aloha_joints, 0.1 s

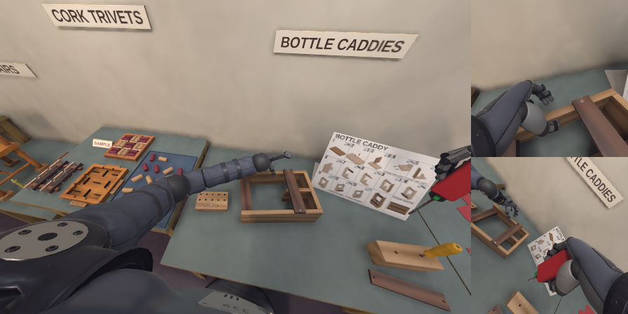R joints 89 84 -67 112 98 -73 2, 470 -359 443, 0 0 -100, 88 48 0, 32, tips -6 22 121, 23 65 124, 6 73 125, -12 76 122, -27 68 109. L joints 46 16 -63 78 14 -60 89, 647 19 125, 15 -39 -91, -93 -36 0, 40, tips 15 -19 125, 24 -74 125, 6 -74 125, -10 -40 66, -22 -39 60. Torso joints 822. Base. Head 20 47. Camera 126 26 733, 64 23 -73, 34 -94 0
[0.799, 0.287, -1.091, 1.364, 0.241, -1.053, 1.553, 0.42, 0.015, -0.019, 0.125, 0.024, -0.074, 0.125, 0.006, -0.074, 0.125, -0.010, -0.040, 0.066, -0.022, -0.039, 0.060, 1.552, 1.462, -1.172, 1.961, 1.705, -1.274, 0.027, 0.33, -0.006, 0.022, 0.121, 0.023, 0.065, 0.124, 0.006, 0.073, 0.125, -0.012, 0.076, 0.122, -0.027, 0.068, 0.109, 0.822, 0.000, 0.000, 0.000, 0.346, 0.820]

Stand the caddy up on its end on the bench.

[0.791, 0.284, -1.091, 1.347, 0.239, -1.023, 1.549, 0.42, 0.015, -0.019, 0.125, 0.023, -0.075, 0.125, 0.006, -0.075, 0.125, -0.010, -0.040, 0.066, -0.021, -0.039, 0.059, 1.554, 1.460, -1.171, 1.961, 1.704, -1.277, 0.029, 0.17, 0.009, 0.054, 0.113, 0.021, 0.051, 0.119, 0.006, 0.060, 0.120, -0.012, 0.073, 0.121, -0.027, 0.069, 0.109, 0.822, 0.000, 0.000, 0.000, 0.346, 0.820]
